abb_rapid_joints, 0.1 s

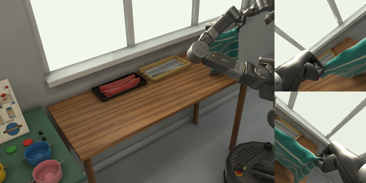R joints 135 35 -74 115 81 -101 77, 462 -93 315, 19 0 -98, 98 1 19, 0, tips 16 39 123, 16 54 124, 7 46 63, -10 43 56, -22 42 51. L joints 130 42 -70 117 79 -102 72, 471 138 310, 19 0 -98, -98 -1 -19, 0, tips 16 -38 123, 17 -54 124, 7 -45 63, -10 -43 56, -22 -42 51. Torso joints 147. Base. Camera -550 1330 937, 71 -44 -55, -56 -83 -6
T_ROB_R: MoveAbsJ [134.8,34.9,-74.0,115.0,80.9,-101.3,77.2], vmax, fine, tool0;
T_ROB_R: g_MoveTo 0.0;
T_ROB_R: Set_thumb [16.2,38.8,122.6];
T_ROB_R: Set_index [16.5,54.5,123.9];
T_ROB_R: Set_middle [6.8,45.6,62.6];
T_ROB_R: Set_ring [-10.0,42.8,56.3];
T_ROB_R: Set_little [-22.2,41.5,50.8];
T_ROB_L: MoveAbsJ [130.3,41.8,-70.1,116.9,79.0,-102.1,71.7], vmax, fine, tool0;
T_ROB_L: g_MoveTo 0.0;
T_ROB_L: Set_thumb [15.6,-38.1,123.2];
T_ROB_L: Set_index [16.6,-53.6,124.4];
T_ROB_L: Set_middle [6.8,-44.6,63.1];
T_ROB_L: Set_ring [-10.4,-42.5,56.2];
T_ROB_L: Set_little [-21.8,-41.5,51.2];
Set_torso [147.4];
Set_base [0.0,0.0,0.0];

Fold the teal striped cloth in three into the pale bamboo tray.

T_ROB_R: MoveAbsJ [139.0,34.4,-76.4,114.7,84.1,-100.1,78.4], vmax, fine, tool0;
T_ROB_R: Set_thumb [15.8,44.8,120.6];
T_ROB_R: Set_index [17.4,48.6,121.8];
T_ROB_R: Set_middle [6.8,45.1,62.9];
T_ROB_R: Set_ring [-10.1,42.9,56.2];
T_ROB_R: Set_little [-21.9,41.5,50.7];
T_ROB_L: MoveAbsJ [134.9,43.4,-71.3,117.6,83.3,-102.2,71.9], vmax, fine, tool0;
T_ROB_L: Set_thumb [15.9,-45.4,121.0];
T_ROB_L: Set_index [18.0,-45.7,121.3];
T_ROB_L: Set_middle [6.7,-43.9,63.7];
T_ROB_L: Set_ring [-10.6,-42.8,56.2];
T_ROB_L: Set_little [-21.1,-40.7,51.8];
